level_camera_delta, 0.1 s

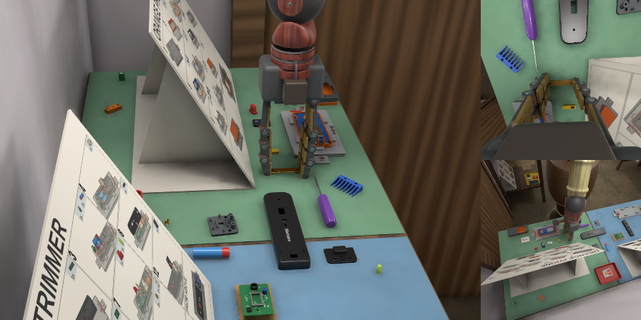R 87 595 942, 0 100 0, -100 0 -10, 46. Base. Camera 1418, 1 53 85, 100 -2 0

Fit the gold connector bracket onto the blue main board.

R500490501500500500491 B500500500
